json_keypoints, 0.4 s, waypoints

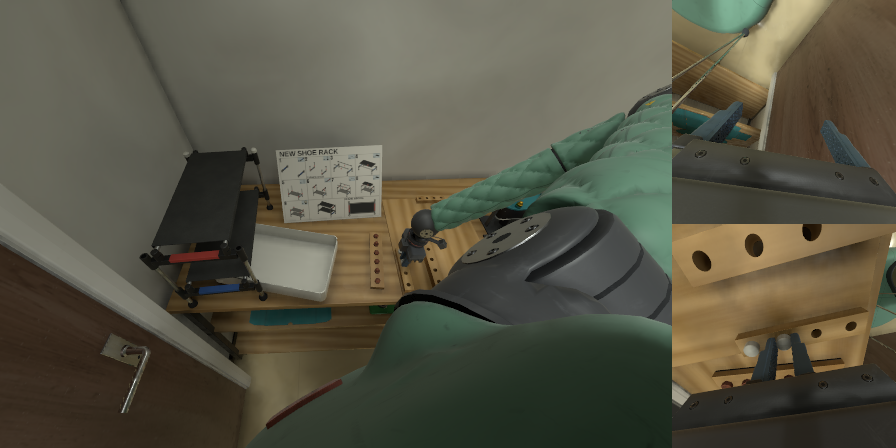R 360 -563 840, 7 10 -99, -81 58 0, 20. L 155 298 697, 49 -6 -87, 21 98 5, 110. Base. Head -38 50. Camera 112 -52 1655, 51 -40 -77, -62 -79 0
{"right": {"points": [351.4, -574.7, 959.4, 375.9, -574.2, 840.2, 343.4, -550.9, 840.3]}, "left": {"points": [96.2, 305.3, 801.4, 168.4, 361.5, 700.2, 141.2, 234.6, 693.7]}, "base": [0.0, 0.0, 0.000], "head": [-0.667, 0.870]}

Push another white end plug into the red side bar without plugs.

{"right": {"points": [351.7, -574.0, 969.9, 368.2, -567.8, 850.8, 351.9, -556.1, 850.8]}, "base": [0.0, -0.1, 0.000], "head": [-0.664, 0.869]}
